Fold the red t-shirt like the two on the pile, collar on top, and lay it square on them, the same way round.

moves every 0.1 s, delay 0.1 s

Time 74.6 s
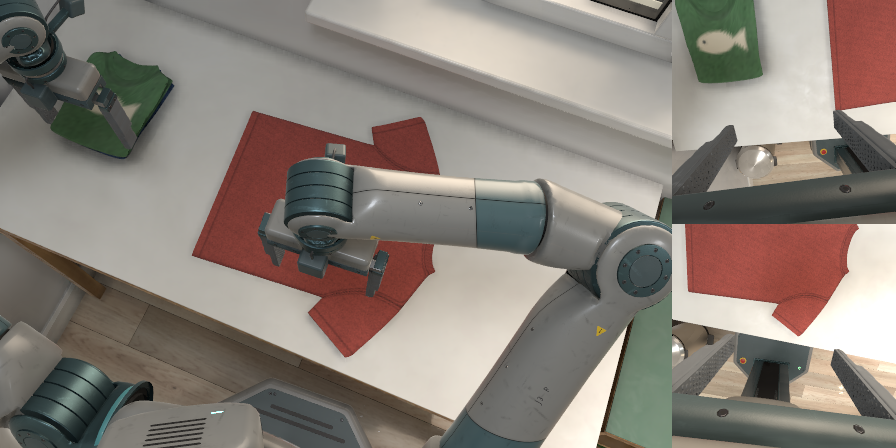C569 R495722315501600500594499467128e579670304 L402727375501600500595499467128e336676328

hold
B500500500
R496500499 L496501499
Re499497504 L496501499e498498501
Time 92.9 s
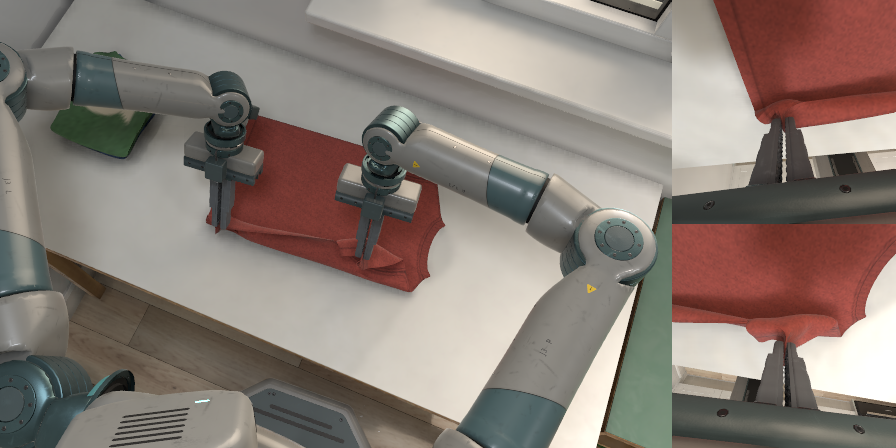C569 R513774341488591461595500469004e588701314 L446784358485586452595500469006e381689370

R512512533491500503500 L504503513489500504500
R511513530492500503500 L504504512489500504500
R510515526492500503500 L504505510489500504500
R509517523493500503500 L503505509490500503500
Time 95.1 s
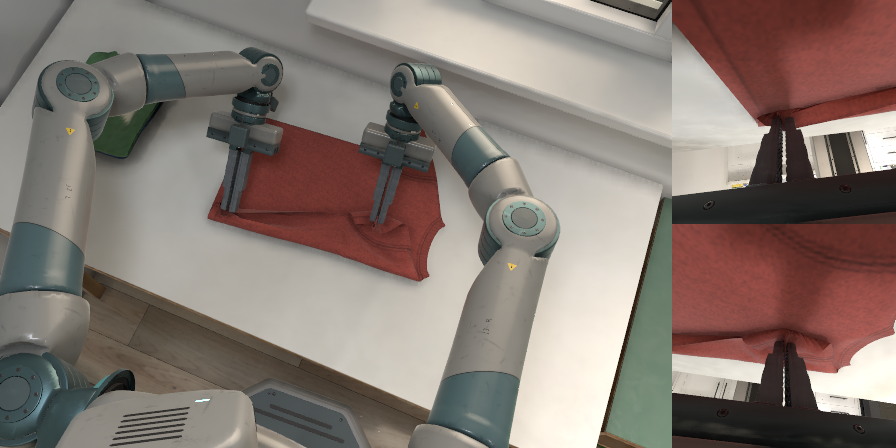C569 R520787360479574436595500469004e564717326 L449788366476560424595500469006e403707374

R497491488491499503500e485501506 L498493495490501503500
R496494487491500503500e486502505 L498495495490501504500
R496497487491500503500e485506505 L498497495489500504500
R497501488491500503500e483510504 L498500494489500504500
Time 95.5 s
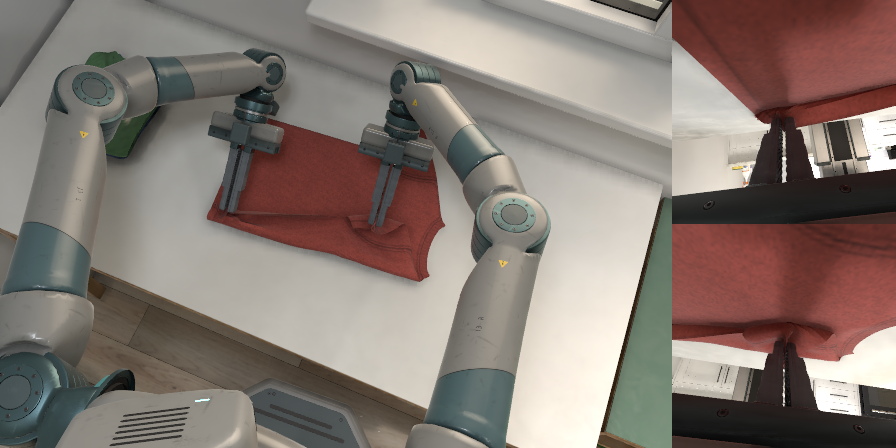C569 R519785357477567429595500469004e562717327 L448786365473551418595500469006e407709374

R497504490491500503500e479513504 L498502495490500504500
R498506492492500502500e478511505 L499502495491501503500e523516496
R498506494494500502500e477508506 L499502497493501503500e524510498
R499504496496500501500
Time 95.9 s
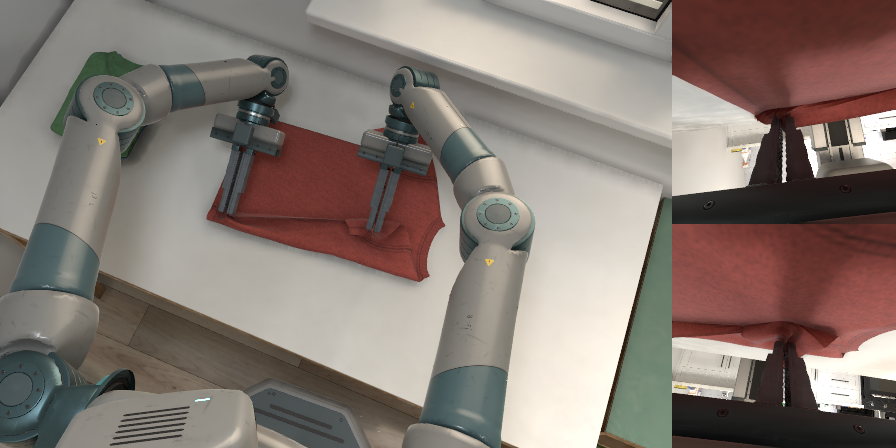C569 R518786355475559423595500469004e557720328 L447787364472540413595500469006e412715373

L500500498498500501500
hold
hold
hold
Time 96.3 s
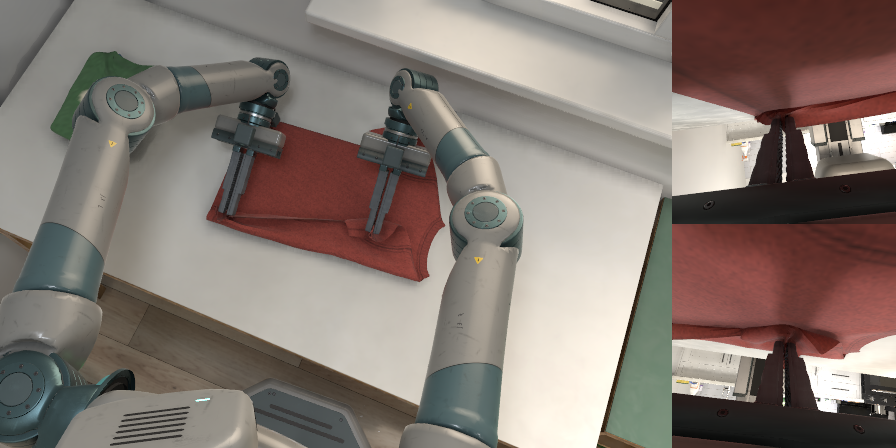C569 R517787355475557422595500469004e554721329 L447787364471537412595500469006e415715373

hold
hold
R501499497
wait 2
R500499497
hold
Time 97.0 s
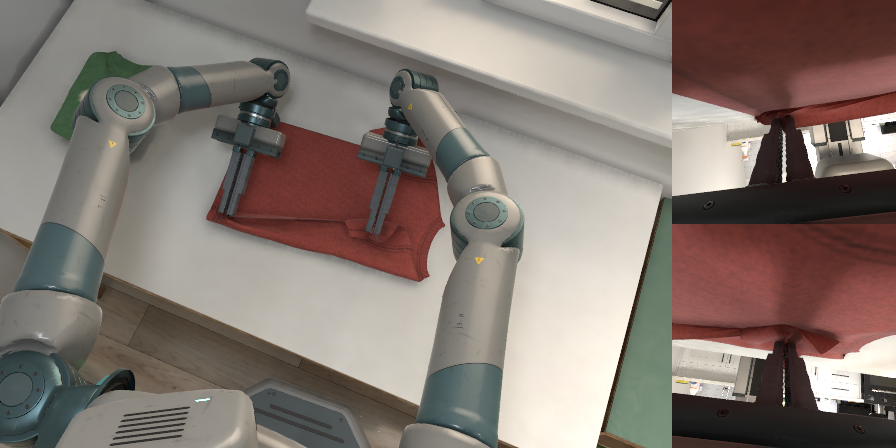C569 R518787354475557422595500469004e554720328 L447787364471537412595500469006e415716373

L499499499
hold
hold
R501489498503500500500 L500499500501500500500
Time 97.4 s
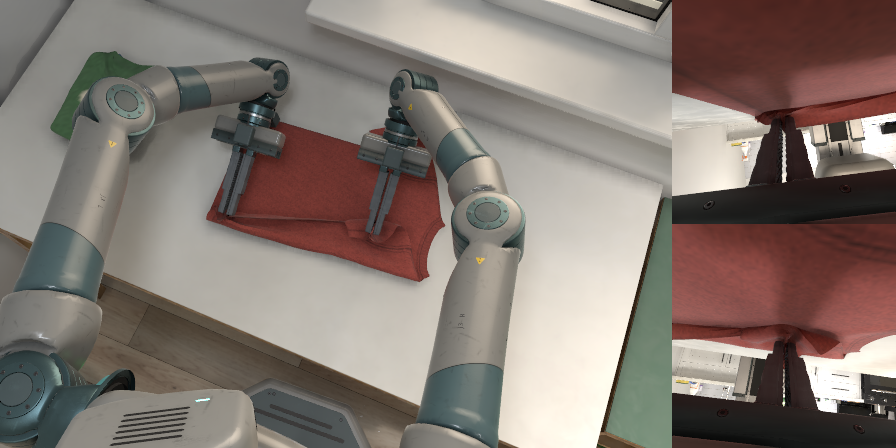C569 R517787354475557422595500469004e555720328 L447787364471537412595500469006e415716373

R500479497505500499500 L501498501502500500500
R499468492508500498500 L501493499505500499500
R496461486510500497500 L500487496507500498500
R493458477512500496500e547455485 L498483492509500497500e480470503
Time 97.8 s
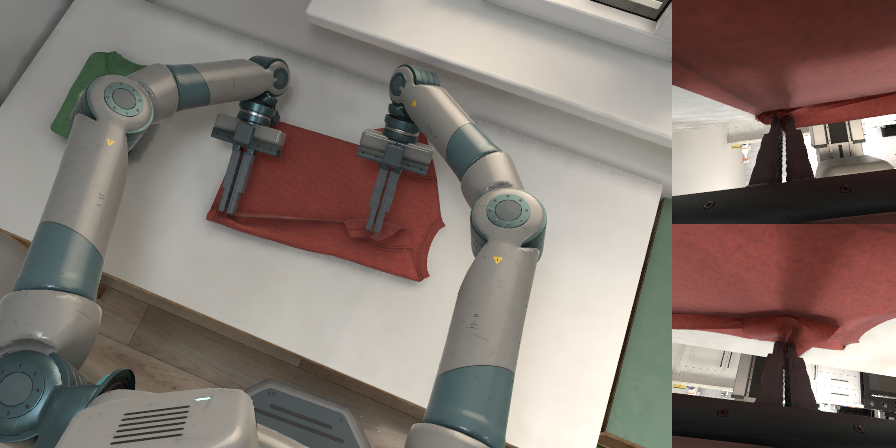C569 R517781353476561425595500469004e561716327 L448787364471540413595500469006e414714373

R490458468514500496500e547454482 L496482488511500496500
R487464459514500496500e546456478 L495484484513500496500
R485471453515501496500 L493487481514500495500
R484481450514501496500 L493492479514500495500
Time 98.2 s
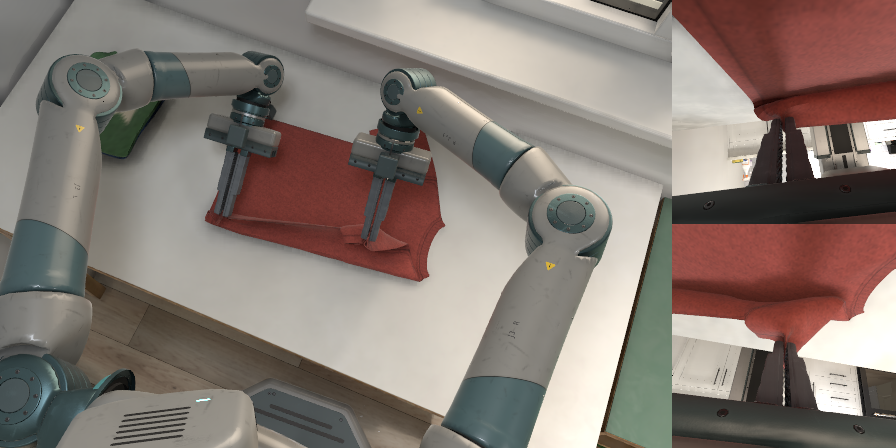C569 R515771346479572434595500470004e576701322 L447782361472549418595501469006e406704375

R483490450514501496500 L493496478514500495500e464479496
R485500454513500497500 L494499480513500495500e465489495
R487505461511500497500 L495501483511499496500e470494495
R491506472 L496501488507499497500e482499497
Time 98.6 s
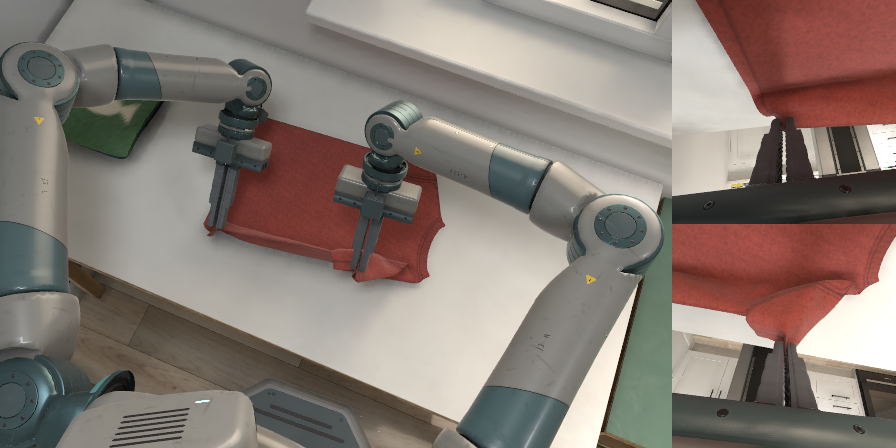C569 R510766331483583446595500469004e586692315 L444781355475563426595501468006e394695374

Le491500498
R500498499497500501500e499503501 L500498500498500501500
R505494512493500503500e494506505 L502496505493500503500
R509490523488500504500 L505494510488500504500
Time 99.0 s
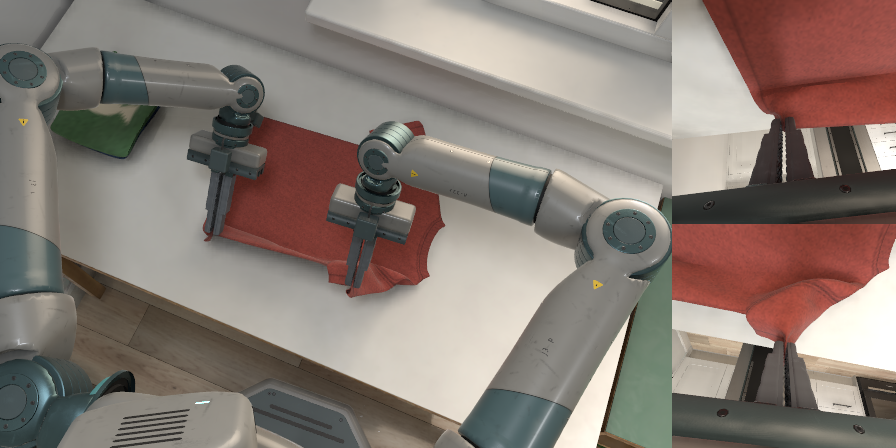C569 R508768325484585450595500469004e588691313 L443781353477567429595500469006e389694373

R511491531485500505500 L506496513485500505500
R512494535483500505500 L506497515483500505500
R513498537483500506500 L506499516482500506500
R512502534484500505500 L505500514484500505500
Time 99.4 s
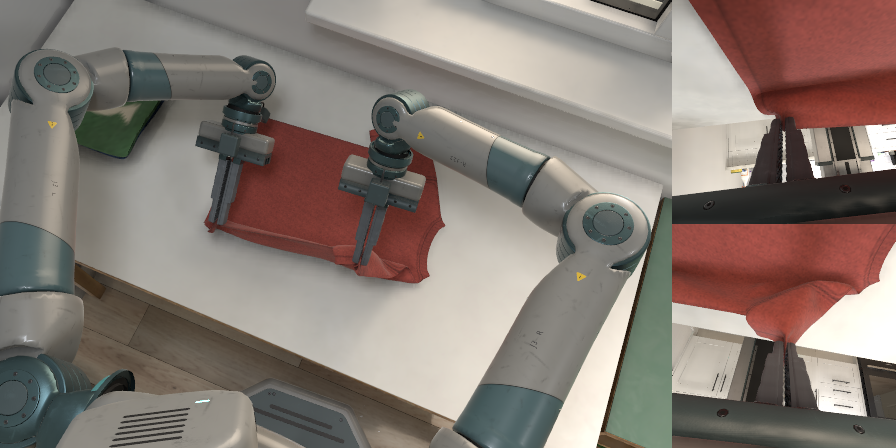C569 R511765335479575437595500469004e584695317 L445780357474553420595500469006e397700374

R511505530486499504500 L505502511486500505500
R509506523489499503500 L504502508490501503500
R506506516492499502500 L503502506493501502500
R504504509
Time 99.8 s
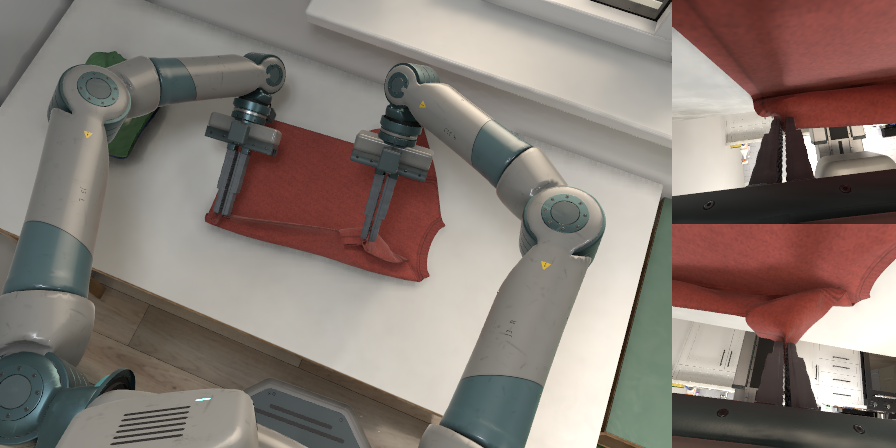C569 R514767345476563426595500469004e575703323 L447781361472539413595500469005e408709374

R502502503498500501500 L501500501499500501500
R501500500 L500499499
hold
hold
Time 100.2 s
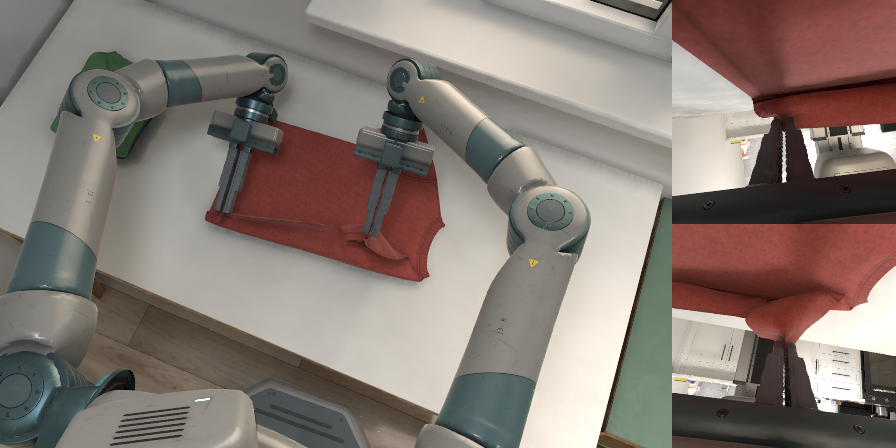C569 R515768346475560424595500469004e571706324 L447781362471537412595500469005e410712374

hold
hold
hold
R500500499
hold
hold
R500499499
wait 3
R503507508501500499536 L501502503500500500535e514501500
R506515517502500499540 L503505507500500500540e521501499
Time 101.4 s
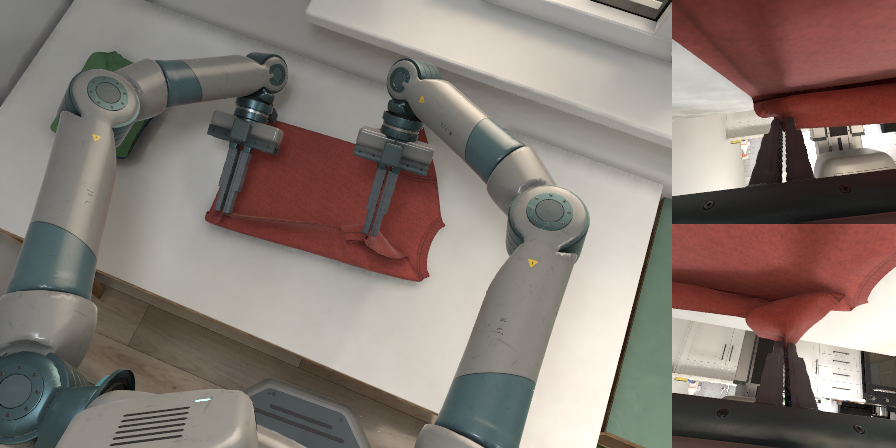C569 R515768347475560424595500469004e571706324 L447781362471537412595500469005e410712374

R508523523505500498540 L505507511502500499540e525501500
R509526524509500497511 L506508513505500499500
R509519524514500496500 L506506517510500497500
R509511524518500494500e502485500 L507502521516501495500
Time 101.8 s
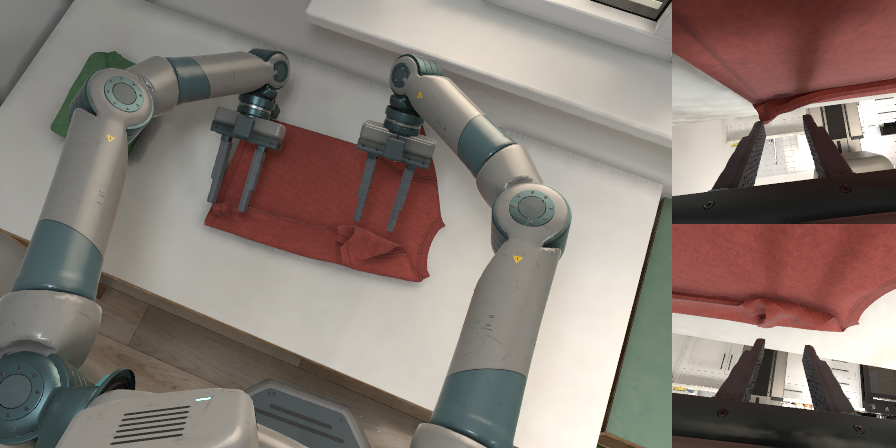C569 R517774353476564427595500469051e566708326 L448783365472539412595500469050e415711374

R510502527521500493500e506477500 L508498526520500493500
R511498529523500493500e509473499 L509495530523500492500
R511496530523500493500 L509494532524500492500
R511494531524500493500 L509491534525500492500
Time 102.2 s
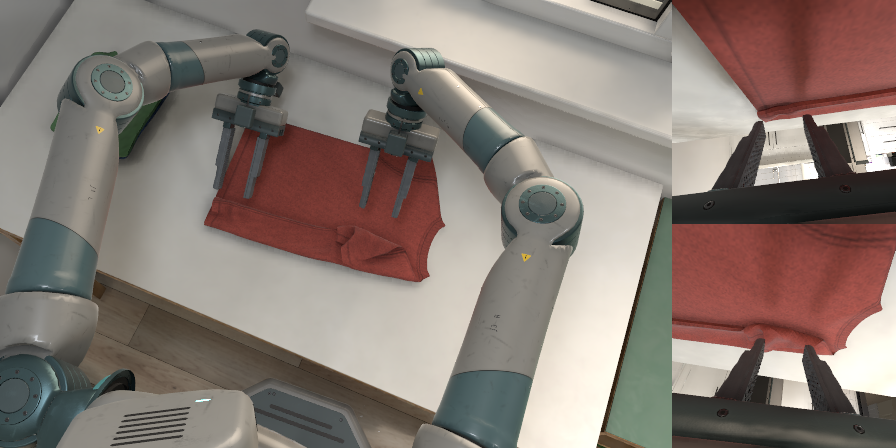C569 R520777363481580443595500469051e568703326 L451784374475559423595500469050e414704375

R510492530524500492500 L509489534525500492500
R510491529524500492500 L510486534525500492500
R509489528523500493500 L509484533525500492500e479472498
R509488527522500493500 L509483533524500492500e480477498
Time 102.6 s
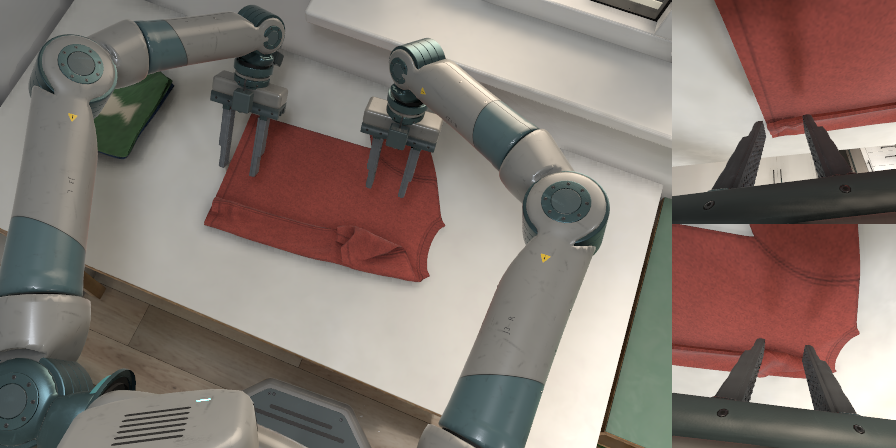C569 R523775371488592463595500469051e573694324 L453781384480577439595500469050e408692375

R508488525520500494500 L508482531522500492500e480478497
R507488523519500494500 L508483529520500493500e486479497
R506489520516500495500 L507483526517500494500
R505490516514500496500 L506485522515500495500
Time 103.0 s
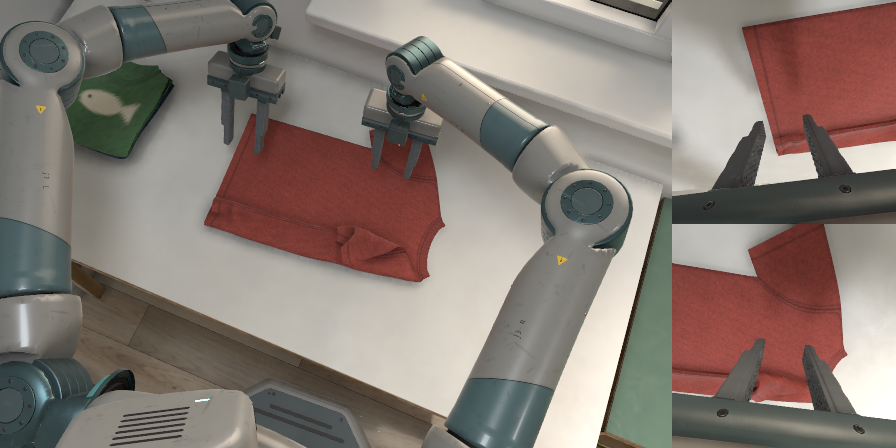C569 R526771381496599487595500469051e576686321 L456775395487592462595500469050e401684373

R504492512511500497500 L505487517512500496500
R504493509509500497500 L504489512509500497500
R502495505 L503493507
L501496503
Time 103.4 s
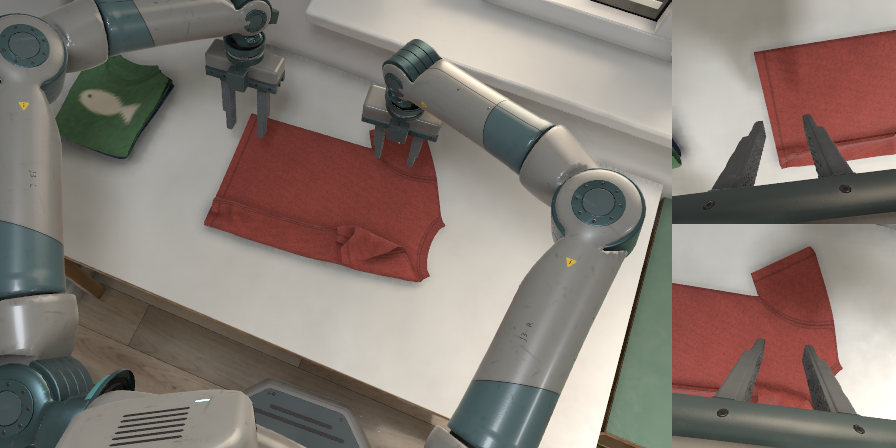C569 R527769385500600499595500469051e578683319 L458772401491596474595500469050e397679372

R500498500501500500500
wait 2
R500499499
R500499499500501500500
R501500500500504500500 L501500501501500500500
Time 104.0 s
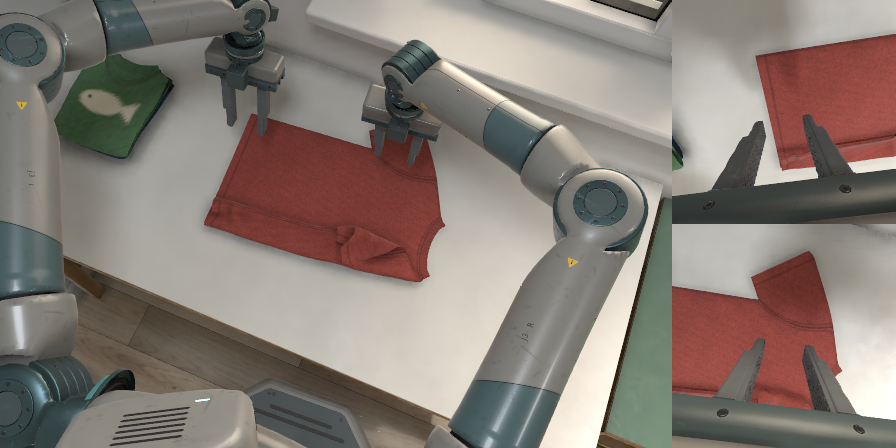C569 R527768385500600500595500469051e578682319 L458771402492596475595500469050e397678372

R501501501500508500497 L502501503502500500497
R502502503500512500500 L503503506502500499500
R502503504500514500500 L503504507503500499500
R502503504500516500500 L503505508503500499500
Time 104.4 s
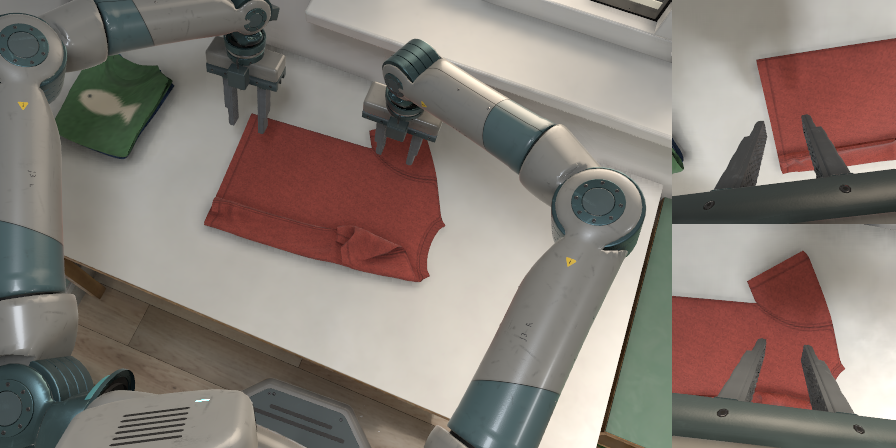C569 R528769386500600500592500461048e578682319 L458772403492597476595500469047e397679372

R502503504500518500500 L503505508504500499500
R502503504500519500500 L503505509504500499500
R502504504501521500496 L504506509504500499496
R502505505501522500500 L504507509504500499500
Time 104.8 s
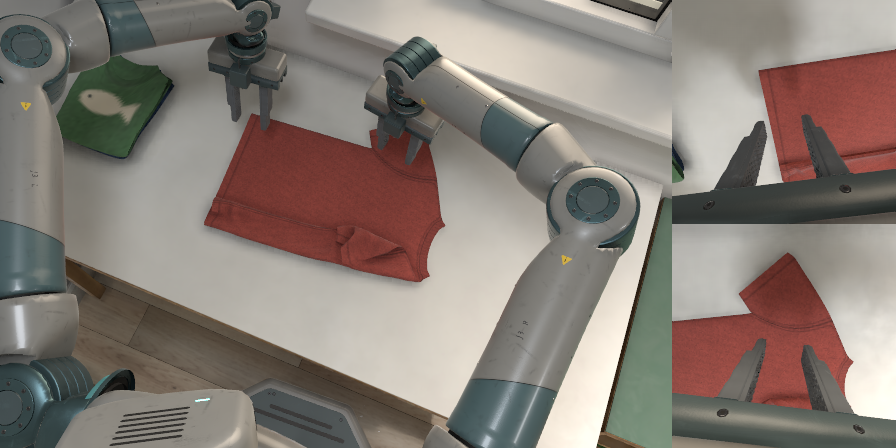C569 R528770388500600500583500444044e577683320 L459774406493598480595500469047e398680373

R503505505500523500500e493502504 L504508509504501499500
R503505505500524500500 L504508509504501498500
R502505505500524500497 L504508509504500498496
R502505505500525500500 L504508509505500498500
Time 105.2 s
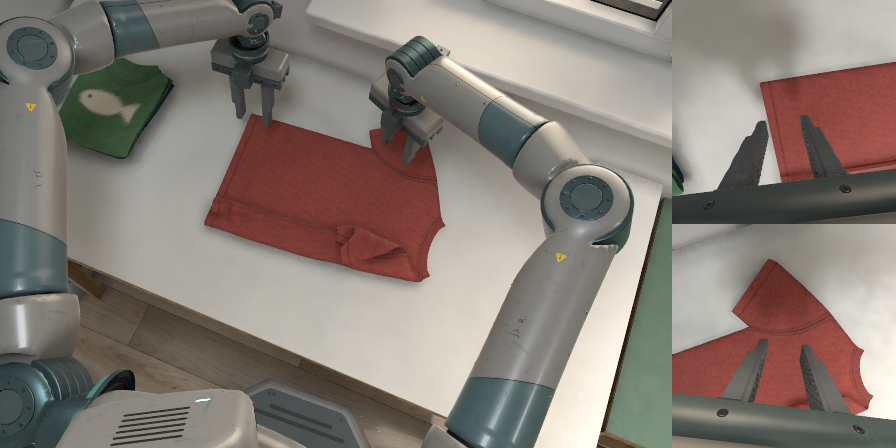C569 R529772390500600500566500425041e576683321 L460777410494599484595500468039e399681373

R502505505500525500500 L503509508505500499500e506504501
R502506505500525500500 L503510508505500499500
R502506504501525500497 L503510507505500499497
R502506504501525500500 L503509506504500498500
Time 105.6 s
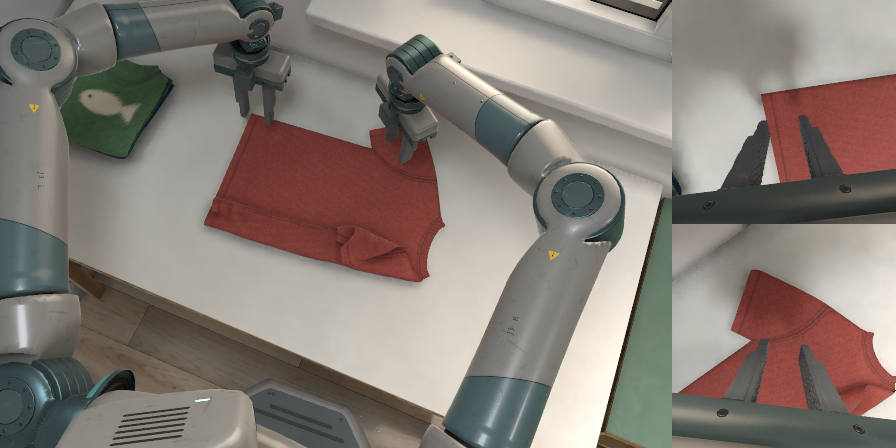C569 R530774392500600500543500410038e574684322 L461780413496599489595500468036e399682373

R502506503501525500500 L503509505504500498500
R502506503500525500500 L502510505504500498500
R501506503500524500497 L502510504504500499500
R501506503500523500500 L502510504504500499500
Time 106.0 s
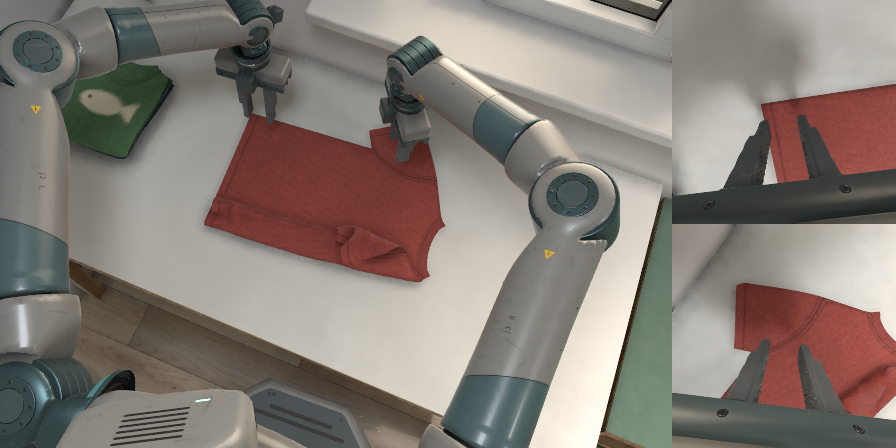C569 R530777393500600500517500401035e573685323 L462783415498600493595500468036e399684373

R501506503500522500500 L501509503504501499497
R502505502500521500500 L501508502504501499500
R502505502501520500500 L501507502504500499500
R502505501501519500500 L501507501503500499500
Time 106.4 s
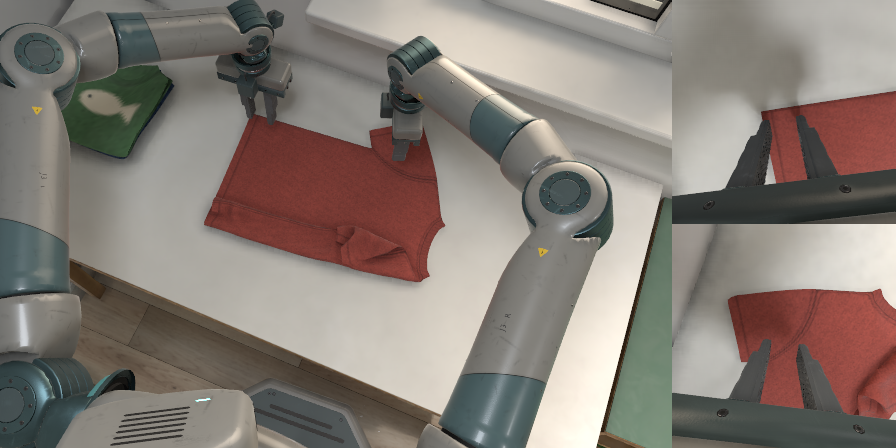C569 R530778395500600500496500400035e572686324 L462786416499600497595500468033e399685373

R501505501501517500500e495503503 L501506501503500499500
R501504500500516500500e495502502
R500503500500513500500e495502502
R500501500500509500500
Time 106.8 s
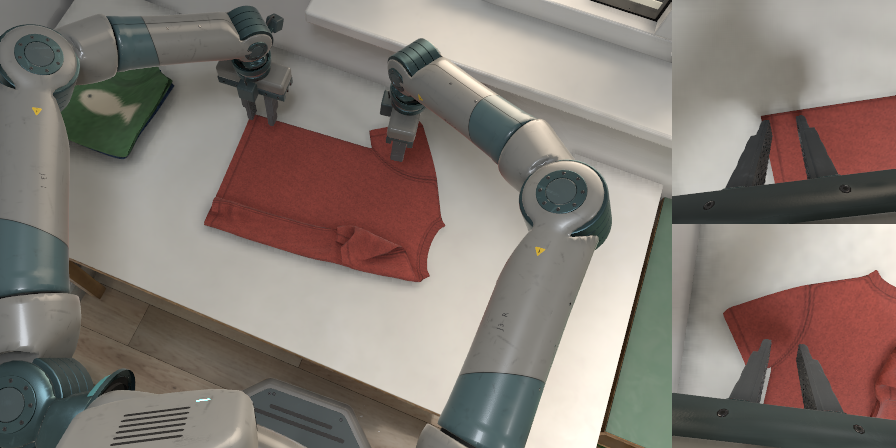C569 R531781395500600500474500403035e571686324 L463789417499600500595500468033e398686373

hold
hold
hold
hold
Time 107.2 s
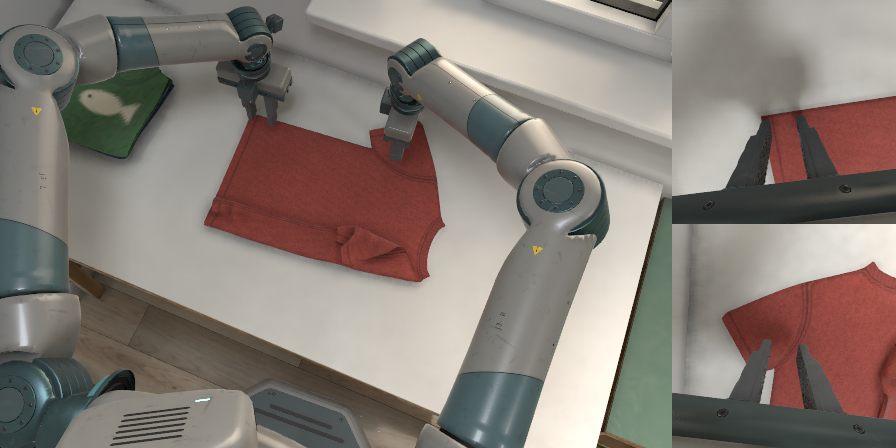C569 R531781396500600500468500405035e570686324 L463789417500600500595500468033e398686373

R501508500 L501501499
R502516502 L501502500
R503522505 L501504501
R504522508 L501505502
R504518510 L500505502
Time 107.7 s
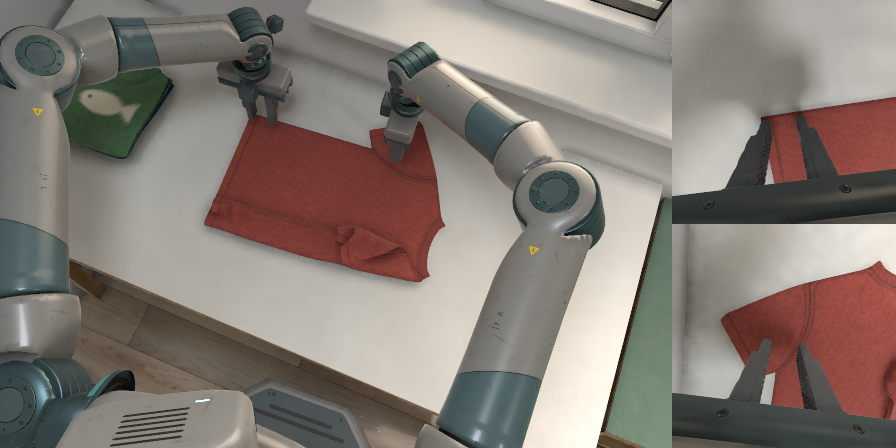C569 R531785396500600500468500405035e569689325 L463790417500600500595500468033e398686373

R504514511 L500505501
R504511509 L500504500
R503509507 L501503499
L500502499
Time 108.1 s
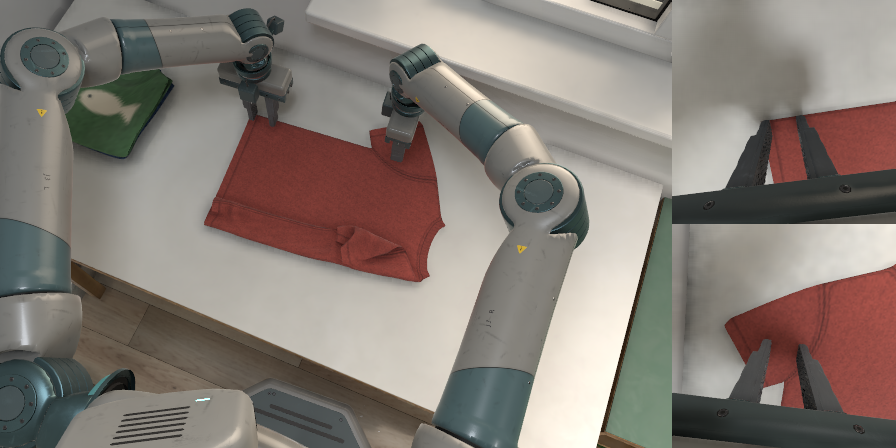C569 R532790400500600500468500405035e567694327 L463792418500600500595500468033e399688374

hold
hold
L500499499
hold
hold
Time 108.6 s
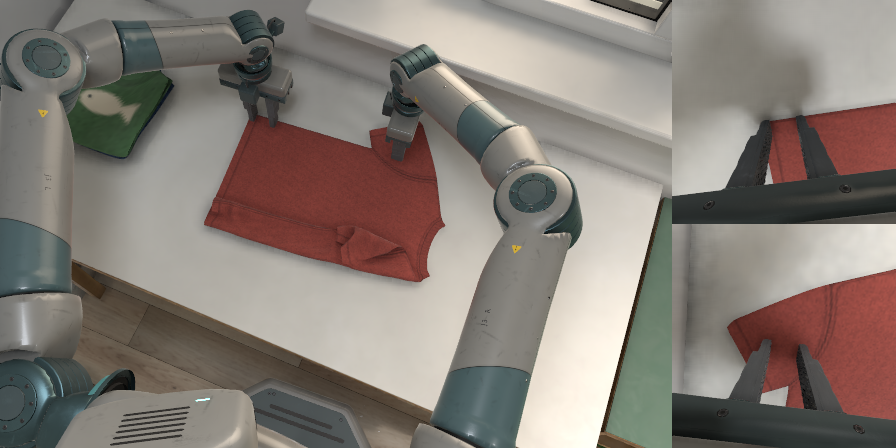C569 R533792401500600500469500405035e566696327 L463792418500600500595500468033e399689374

hold
hold
R501499499
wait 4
R500501499 L500500499
R500502499 L500502499
R500503499 L500503499
R500504498 L500504499
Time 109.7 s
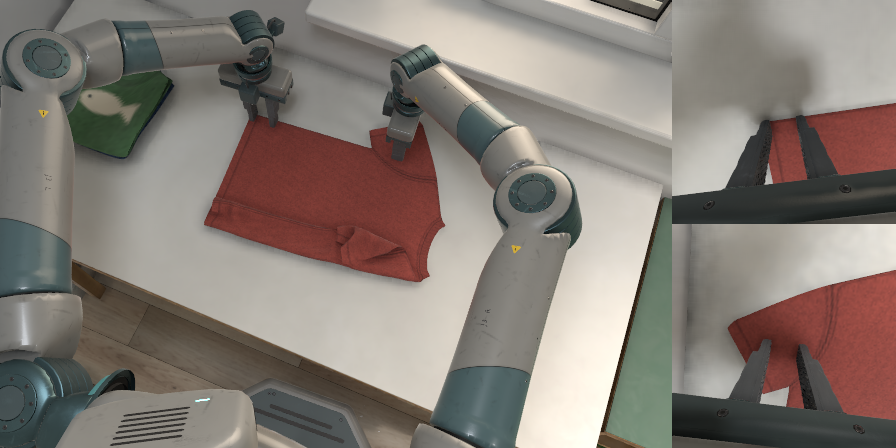C569 R533792401500600500468500405035e565696327 L463793418500600500595500468033e399689374

R500504498 L500504499
R500504498500500500493 L501503498500500500495
R500505497
R500504496500500501495 L501503498500500500494
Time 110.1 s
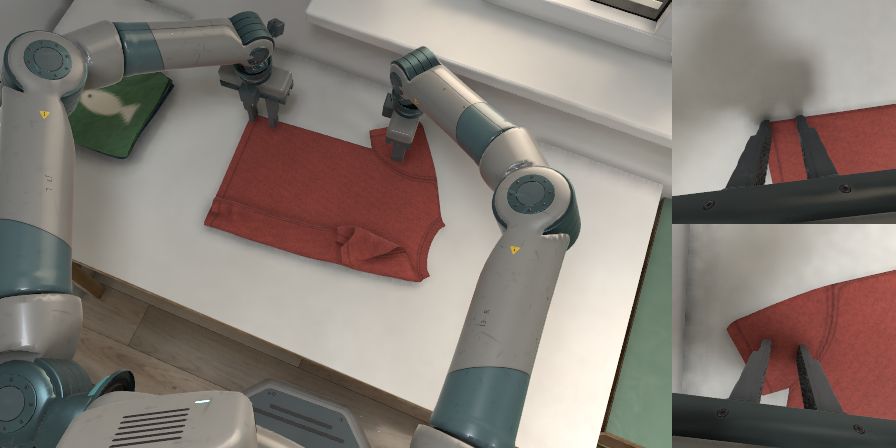C569 R533793401500600500468501405028e565697327 L463793418500600500595500468029e399689374

R499503495 L502503498
R499503494500500500495 L502502498500500500495
R499503494
R499503494500500500495 L501503498500500500495
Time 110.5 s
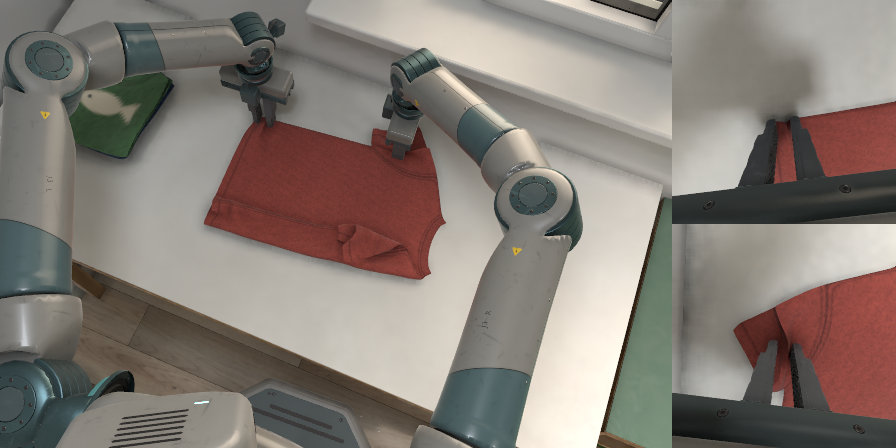C569 R533793401500600501468501405018e566697327 L463793418500600500595500468018e400690374

R499503493 L502502498
R499503493499500500493 L502502498500500500493
R498503492499500500493 L502502498500500500493
R498502493 L502502498
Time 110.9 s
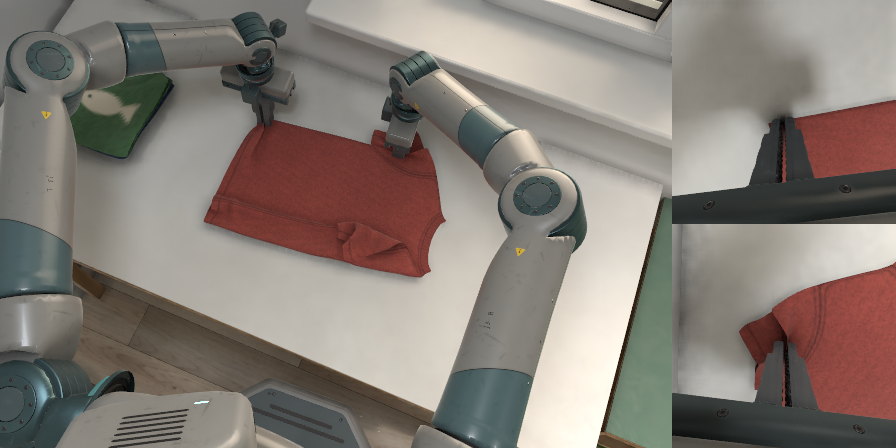C569 R532793400500600501468501405004e567696326 L464793418500600500595500468005e400690374

hold
R499503495
hold
hold
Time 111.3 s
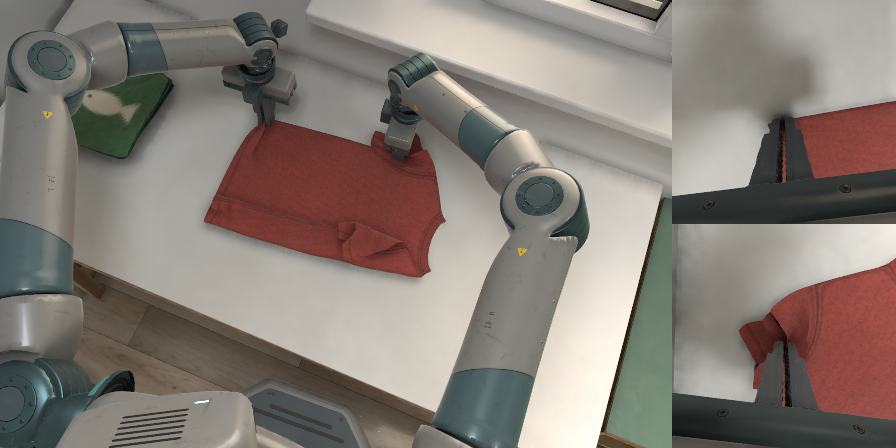C569 R532793398500600501468501405004e568696326 L464793418499600500595501468005e401690374

hold
R500499497501500500500 L499500498502500499500
R500496496503500499500 L499498498504500498500
R499492495505500498500 L498495498507500497500
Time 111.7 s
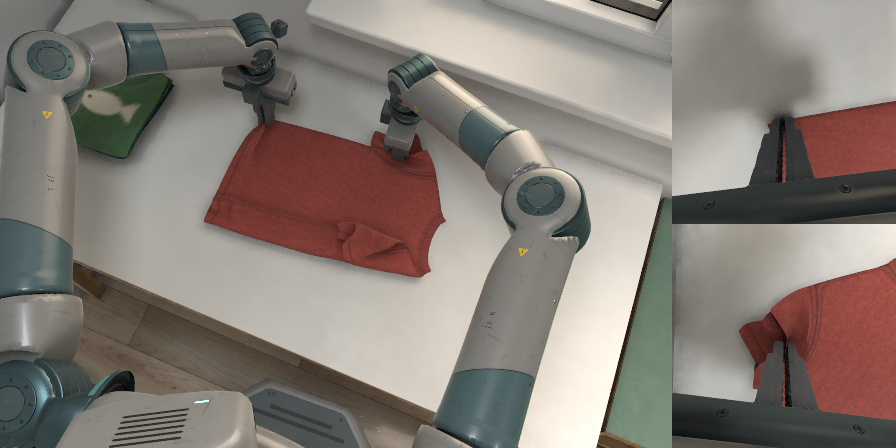C569 R532793398500600501468501405004e568695326 L464793418500600501595501468005e400689374

R499488494506500498500 L498491497508500496500
R498485492507500498500 L498488496509500496500
R498484491508500498500 L499486495510500496500e480492496
R497484489508500497500 L499486494511500496500e479496496
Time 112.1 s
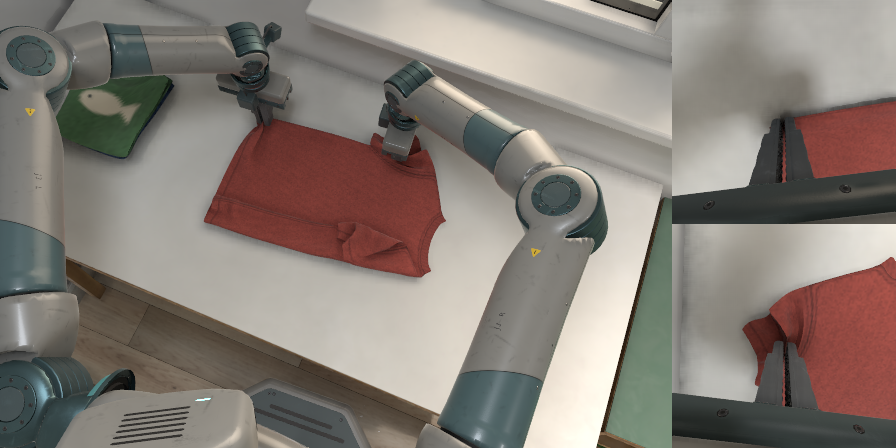C569 R531790397503600508469508405004e571691324 L464791417504599510595500468005e395686373

R497484488508500497500 L498485493512499496500e479497496
R495484487509500497500 L498485493513500496500
R495484485509500497500 L497485491513500496500
R495485482510501497500 L497486490514500495500
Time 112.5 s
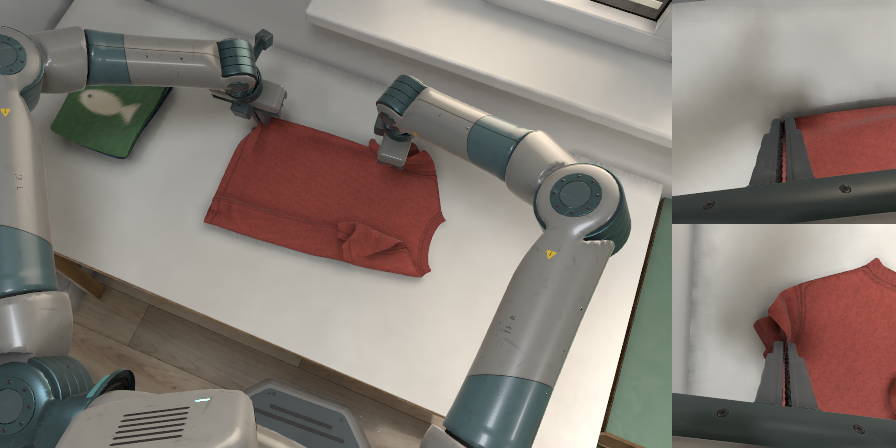C569 R530786394506599516469517406004e575684321 L463787416507598521595500468005e388684371

R494486481510501497500 L497486489514500495500
R493488479510500497500 L497487487514500495500
R493489478510500497500 L496488487514500495500
R493491477511500496500 L496489486515500495500
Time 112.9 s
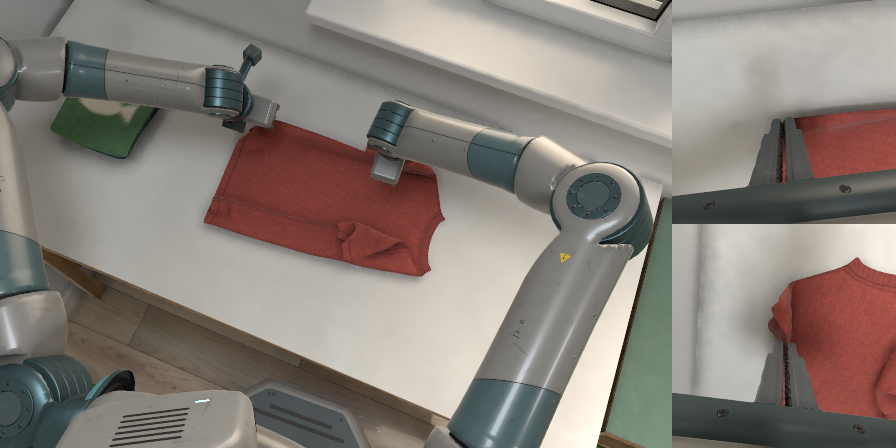C569 R528781388509595528469530410004e578677319 L462783412513592537595500468005e380682369

R493494477511500496500e502489496 L495489486515500495500
R493496477511500496500e498493499 L496490484515500495500
R493498477511500496500e499497500 L495491484515500495500
R493501477510500496500e498503502 L495493484515500495500
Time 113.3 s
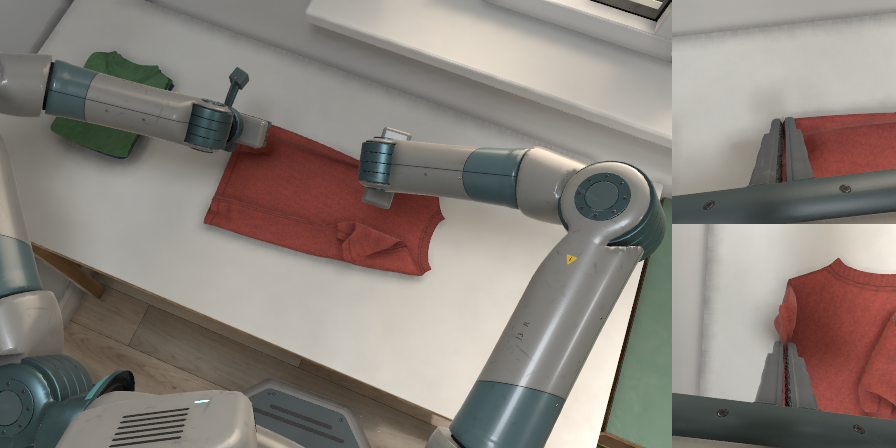C569 R526779381514591540471542414004e579673317 L460780408517584551595500468005e374684367

R493503479510500496500e497507504 L495494485515500495500
R493505480510500497500e496511505 L496496484514500495500
R494506482510500497500 L496496485514500495500
R495507484510500497500 L496498485514500495500e495521499
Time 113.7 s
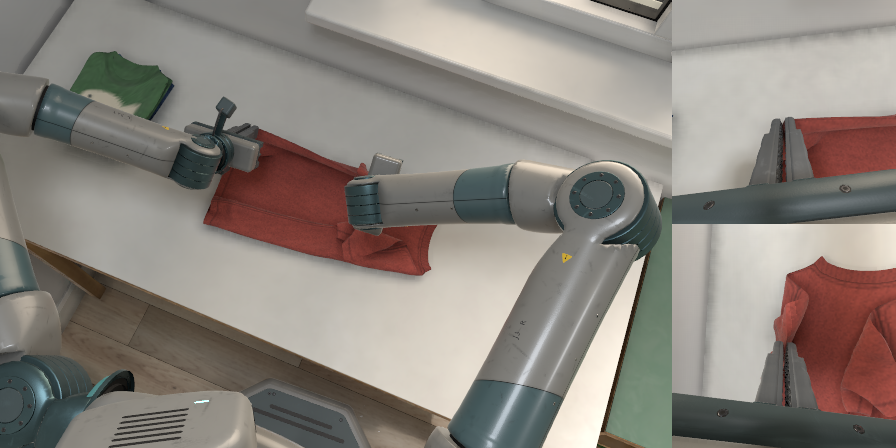C569 R524780374517585549473552419004e578674318 L459778403522574564595500468005e369689366

R496508486510500497500e496512506 L496498486513500495500e495523499
R497509487510500497500e493520508 L496500486513500496500e497523499
R497509489509500497500 L496501487512500496500
R498508491508501497500 L496501487511500496500
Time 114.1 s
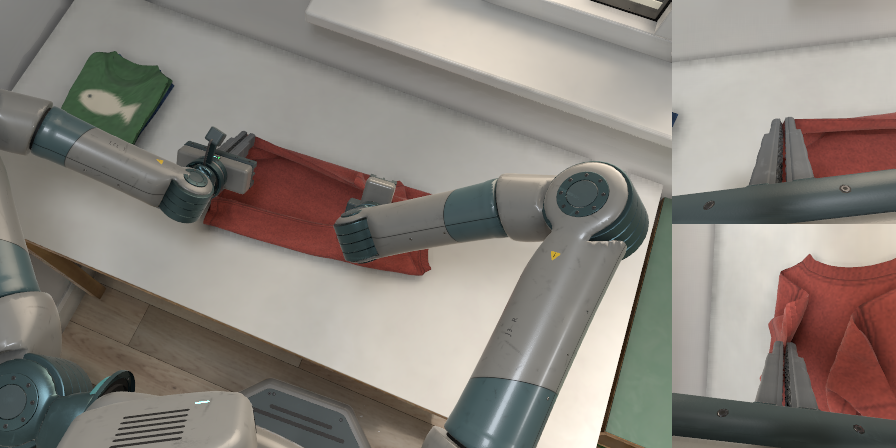C569 R522783371519580557475560424004e576678320 L457778400525564572595500468005e367696365

R498508493508501497500 L497502488510500496500e497528497
R499507494507500497500 L497502489509500497500e496529496
R498506495506500498500 L498502492508499497500e495528496
R499504497 L498501494506499498500e496523496
